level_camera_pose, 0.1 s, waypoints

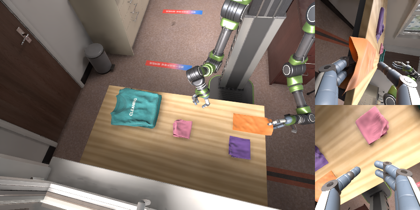R 156 1069 523, -4 98 -20, -74 10 66, 32, tips 0 -25 145, 12 24 146, -12 24 146. L 617 1217 412, -93 33 -13, -33 -94 -4, 46, tips 0 32 146, 12 -31 147, -12 -31 147. Base. Camera 2022, -10 89 44, 99 11 0
R539767381496598480426510566032t500500500i500500500m500500500 L654804353407533487467406496046t500500500i500500500m500500500 B500500500

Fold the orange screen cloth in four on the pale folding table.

R539767381495598479426511566032 L655806353407535488466406495030t500491500i500508500m500508500
